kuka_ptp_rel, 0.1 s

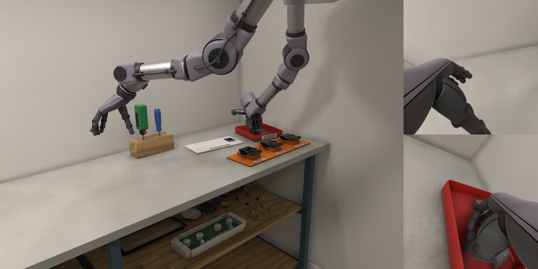R joints -12 23 49 -20 -48 109, 178 -599 806, -11 -1 -99, -6 -100 2, 0, tips 15 39 108, 21 52 109, 5 45 64, -12 42 57, -27 39 52. L joints 29 -15 55 160 49 -169, 623 5 996, 0 0 -100, -100 0 0, 96, tips 15 12 123, 26 -105 124, 5 -106 125, -16 -106 122, -40 -102 103. Torso joints 788. Base. Camera 114 1005 1298, 19 -94 -29, -98 -19 -3

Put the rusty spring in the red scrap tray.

; hold
